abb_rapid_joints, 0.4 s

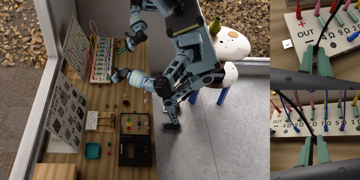R joints 122 11 -106 114 -147 81 103, 522 44 131, 76 17 -62, 21 -98 -1, 10. L joints 103 62 -97 109 -141 27 45, 593 241 54, 67 -40 -62, -51 -86 -1, 10. Torso joints 370. Base. Camera 458 1596 1420, -3 -67 -74, -100 0 4
T_ROB_R: MoveAbsJ [122.0,10.6,-106.2,113.9,-146.6,81.4,103.3], vmax, fine, tool0;
T_ROB_R: g_MoveTo 10.2;
T_ROB_L: MoveAbsJ [102.8,61.7,-96.7,109.5,-140.8,27.4,44.6], vmax, fine, tool0;
T_ROB_L: g_MoveTo 10.2;
Set_torso [369.6];
Set_base [0.0,0.0,0.0];

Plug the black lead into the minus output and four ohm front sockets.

T_ROB_R: MoveAbsJ [121.9,10.6,-106.3,113.9,-146.7,81.4,103.4], vmax, fine, tool0;
T_ROB_R: g_MoveTo 0.1;
T_ROB_L: MoveAbsJ [102.5,61.7,-96.5,109.4,-141.0,27.2,44.8], vmax, fine, tool0;
T_ROB_L: g_MoveTo 24.2;
Set_base [-0.1,0.0,0.0];
